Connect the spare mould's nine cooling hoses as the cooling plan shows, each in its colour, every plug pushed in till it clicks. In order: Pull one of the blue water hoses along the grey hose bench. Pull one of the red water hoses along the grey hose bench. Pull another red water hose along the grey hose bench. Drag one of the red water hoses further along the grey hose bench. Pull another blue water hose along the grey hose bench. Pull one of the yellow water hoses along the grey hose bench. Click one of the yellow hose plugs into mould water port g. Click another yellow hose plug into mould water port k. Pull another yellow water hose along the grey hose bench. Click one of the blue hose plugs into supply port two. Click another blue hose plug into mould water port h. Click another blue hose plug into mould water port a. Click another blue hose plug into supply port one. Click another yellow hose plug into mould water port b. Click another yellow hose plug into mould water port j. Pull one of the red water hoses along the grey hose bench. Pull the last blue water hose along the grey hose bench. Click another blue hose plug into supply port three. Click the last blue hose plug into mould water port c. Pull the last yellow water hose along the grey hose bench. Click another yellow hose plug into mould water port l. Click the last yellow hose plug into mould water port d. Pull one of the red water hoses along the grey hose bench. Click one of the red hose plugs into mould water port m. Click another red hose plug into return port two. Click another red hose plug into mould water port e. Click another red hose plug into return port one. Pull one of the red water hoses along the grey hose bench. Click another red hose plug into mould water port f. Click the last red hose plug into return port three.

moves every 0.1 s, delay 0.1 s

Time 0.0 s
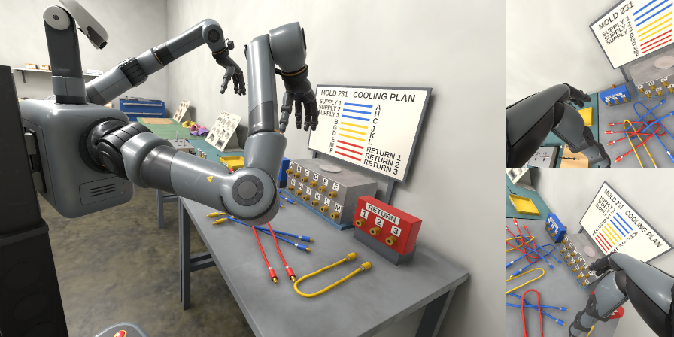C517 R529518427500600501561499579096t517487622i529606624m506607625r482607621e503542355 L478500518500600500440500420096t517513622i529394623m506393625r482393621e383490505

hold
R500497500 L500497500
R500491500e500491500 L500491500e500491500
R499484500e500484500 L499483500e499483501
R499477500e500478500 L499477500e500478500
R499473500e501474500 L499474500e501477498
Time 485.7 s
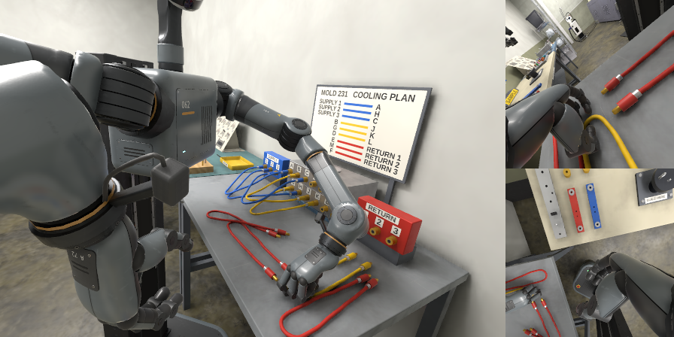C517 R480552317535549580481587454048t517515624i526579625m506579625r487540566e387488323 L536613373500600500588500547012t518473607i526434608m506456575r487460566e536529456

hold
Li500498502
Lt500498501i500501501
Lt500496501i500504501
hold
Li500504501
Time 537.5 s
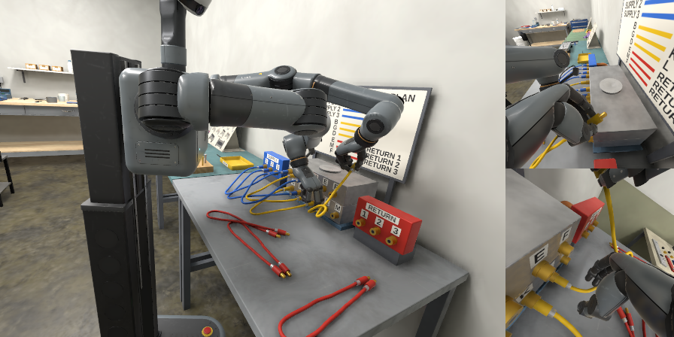C517 R558589459505599516549512413040t517518624i526575625m506575624r487540566e529506394 L588551451541587529570491429009t516464622i525438624m506439624r486457556e524489474

R485490494498502501500
R474483489496503502500e503494492
R464478485494504503500
R460475483494504503500e501482491
R460475480495505503500e499468493
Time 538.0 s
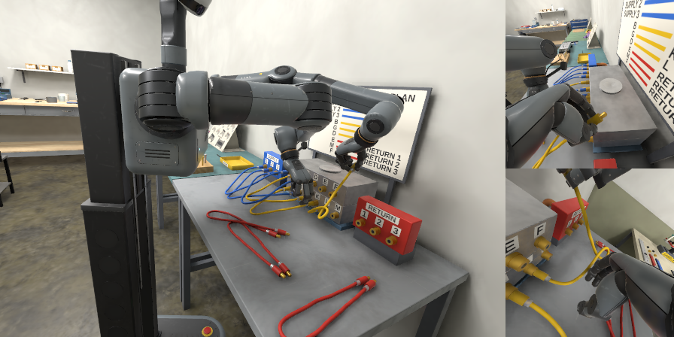C517 R543580452503600509544506410040t517518624i526575625m506575624r487540566e530500389 L588551451541587529570491429009t516464622i525438624m506439624r486457556e524488474

R463477473499507504500e498464483
R467479466504508505500
R472482460509509505500
R476485455513510505500
R480486452514510505500
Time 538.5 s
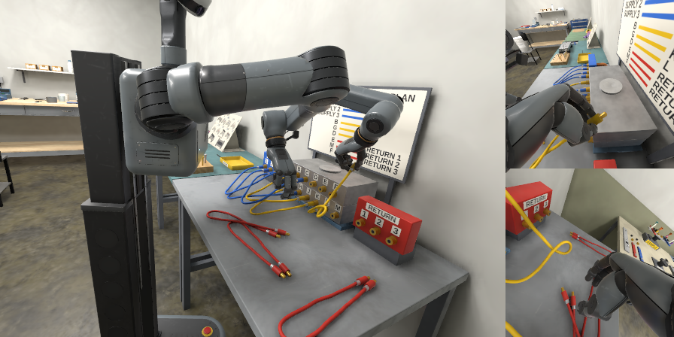C517 R527569432498598520529519406040t517518624i526575625m506575624r487540566e530488366 L588551451541587529570491429009t516464622i525438624m506439624r486457556e524489474

R484486451514510505500
R490487450513509504500
R497488449511508503500
R506489449508506502500
R514491450506505502500
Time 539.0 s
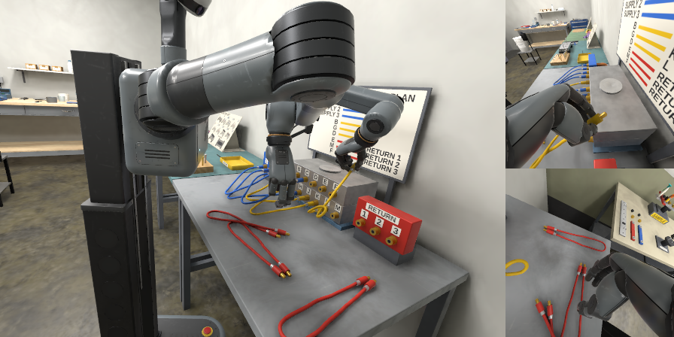C517 R525562405496591541513542410040t517518624i526575625m506575624r487540566e510486325 L588551451541587529569491429009t516464622i525438624m506439624r486457556e524489474

R519492452504504501500
R521491453503503500500
R521491454503503500500
R520493457503503500500
R515495467
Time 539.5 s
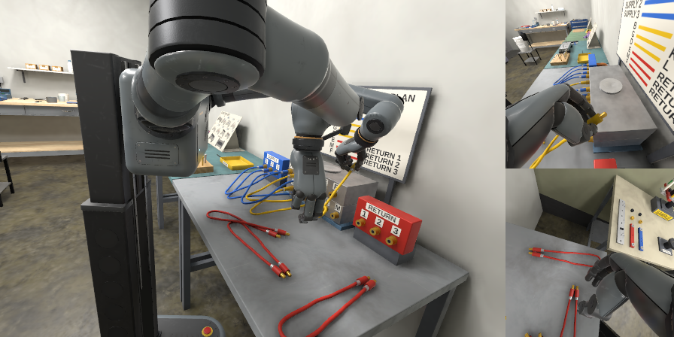C517 R537557380498587549507549413040t517518624i526575625m506575624r487540566e486485309 L588551451541587529570491429009t516464622i525438624m506439624r486457556e524489474

R510496479501501500500
R505498491500501500500
R501499498
hold
R500500500
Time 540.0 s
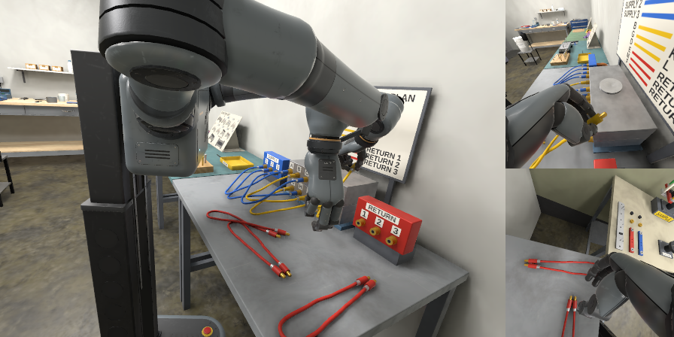C517 R540556374498587549506549413040t517518624i526575625m506575624r487540566e482485308 L588551451541587529570491429009t516464622i525438624m506439624r486457556e524489474

Rt500497500i500503500m500503500 L499500501
R501500500502499500500t500496500i500504500m500504500 L495503503500501500500
R502499500504498500500 L490507507500502500500
R503498499507496500500m500502500 L480511513501503498500e498484521
R503498499510495501500 L469515519503505497500e496479526
R503498499511494501500 L461515521503505497500e495481529
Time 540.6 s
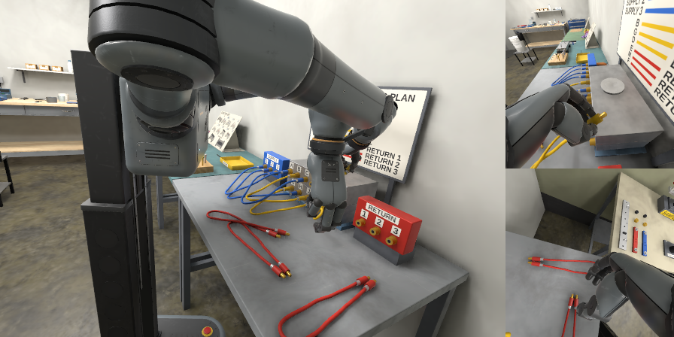C517 R541555374495583556509556418047t517515624i526579625m506579624r487540566e479485306 L581555455544585528566490426009t516464622i525438624m506439624r486457556e523483483

R504498498511494500500 L458514522503505497500
R505499498510494501500 L457513523502505498500
R505499499510494501500 L458513522501505501500
R504499499510495501500 L463512521497504506500
R504498499509495502500 L468512520494504510500
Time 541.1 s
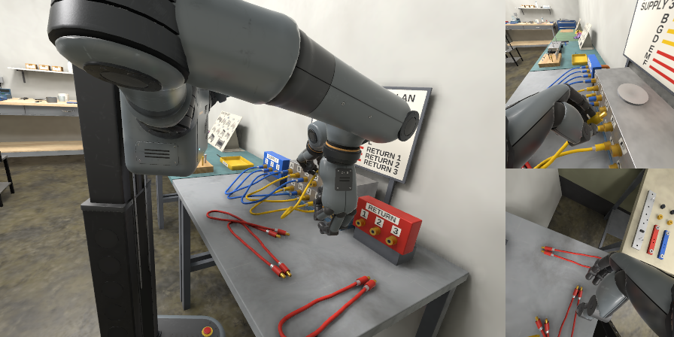C517 R543554374485570570516571432048t517515624i526579625m506579624r487540566e476486305 L558563466550583526557491419009t516464622i525438624m506440624r486457556e519477499

R503498499508496502500 L476511517492504513500
R503499499507496501500 L484511513491503515500
R503500499506497501500 L490511511491503515500
R503500500505497501500 L494512509491503515500
R503500500505497501500 L497513508491503515500t504470486i499518493m500514493
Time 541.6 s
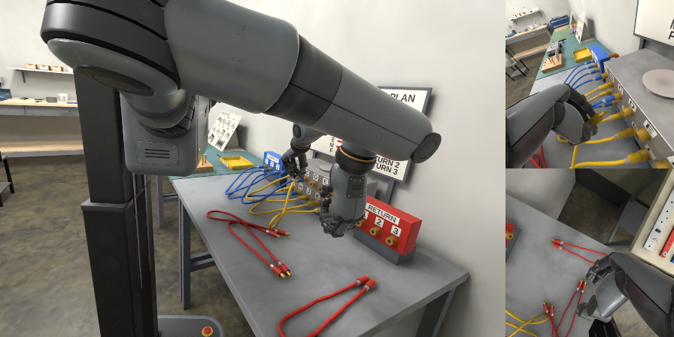C517 R545553374477559577518580443048t517515624i526579625m506579624r487540566e476487305 L547570472529595507554490417008t517464622i525438624m506441623r486457556e514479514

R502499500505497502500 L500514508491503515500
R502499499506497502500 L502516508492503514500
R502499499506497501500 L504517507493503513500
R502500499504497501500 L503515504495503510500
R501500499503498501500 L502511503497502506500
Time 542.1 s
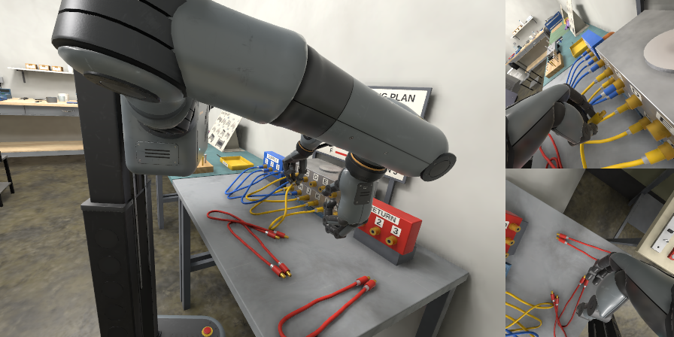C517 R546553374471551581518586453048t517515624i526579625m506579624r487540566e478488305 L547578476504599490553489416008t517464622i525438624m506441623r486457556e513487519

L501505501
R500499500
L499500500
hold
hold
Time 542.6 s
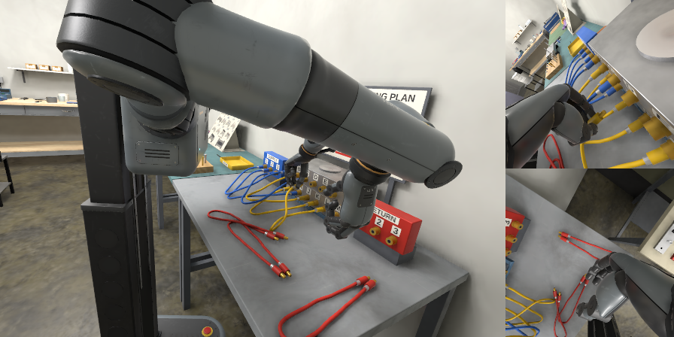C517 R546552374469549582518587455048t517515624i526579625m506579624r487540566e478488305 L547581476501599488552489415008t517464622i525438624m506441623r486457556e514488519

L504500502500502500500
L510499504500505500500
L513499505500506500500
L515499506501506500500
L513499506501504500500
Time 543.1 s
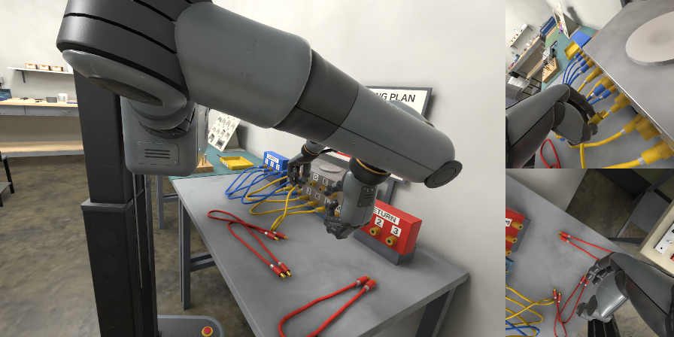C517 R546552374469549582518587455048t517515624i526579625m506579624r487540566e478488305 L552580478500599488546489412008t517464622i525438624m506441623r486457556e514488518

L509499504500502500500
L506500503
L505500503t504477489m500510496
L504500503
L504500502t500510505i500497502m500496504r500503511
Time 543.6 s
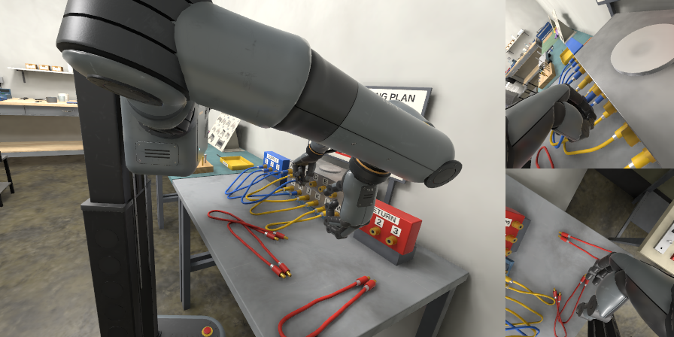C517 R546552374469549582518587455048t517515624i526579625m506579624r487540566e478488305 L556580481500599488544490411000t517452618i524444622m506448620r486457556e514488518

L503500501t500508505i500499502m500498504
Lt499506504m500500503
Lt499501502i500503500m500503501
Li500505500
Lm500501500
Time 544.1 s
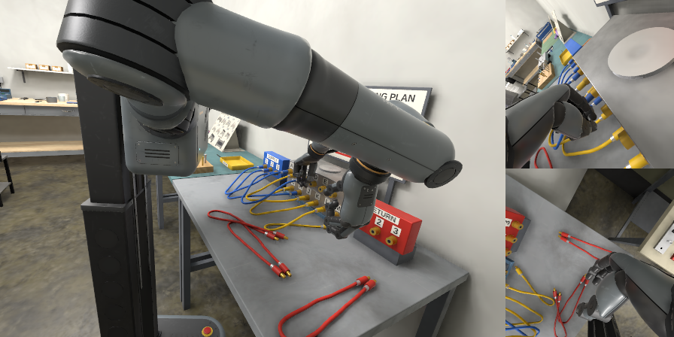C517 R546552374469549582518587455048t517515624i526579625m506579624r487540566e478488305 L557580481500599488544490411000t517459623i524444624m506448625r487460567e515489518

Rt500496500i501505501m500493497 Lt501497499i500502500m500502499
Rt500487501i502514502m500479486 Lt502483494i499507497m500508496r500500498
Rt500478500i502519501m500469468 Lt504472487i499513494m500513493r500500497
Rt500478498i502517499m500475461 Lt505467482i499516492m500516490r500500497
Rt500485497i501512497m500486470 Lt505470484i499515493m500514492r500500497
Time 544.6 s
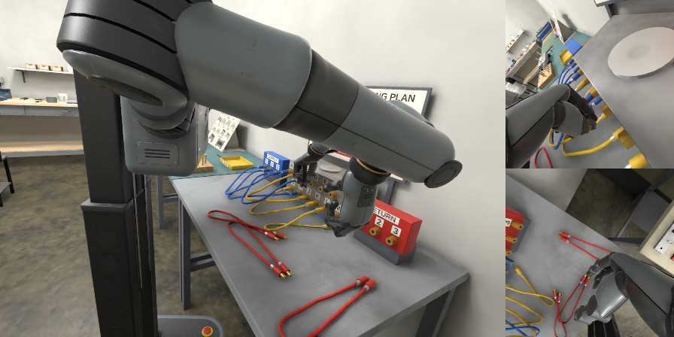C517 R546552374469549582518587455060t517498625i528596626m506552601r487540566e478488305 L557580481500599488544490411000t516455623i524447624m506451624r487460565e515489518

Rm500495485 Lt505471484m500513492r500500497
Rm500498493 Lt505472483r500500497
Rm500500495 Lt504473484i499513493m500512492r500500497
Lt504474484m500511492r500500497
Lt502482490i499509496m500508496
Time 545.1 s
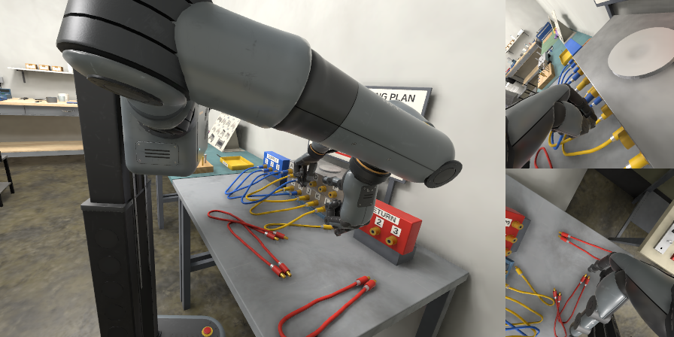C517 R546552374469549582518587455069t517487622i529601625m506544576r487540566e478488305 L557580481500599488544490411000t516453622i524446624m506451623r487460560e515489518

Rm500500499 Lt501490494i500505498m500504498r500499497
Lt500498498i500501500m500500501
Lt500504500i500498501m500497501r500499497
R500500501t500508502i500499500 Li500497501r500499499
R499502505498501499500t500514502i499494500 L498498500t499508501i501493502m500492502r500500502
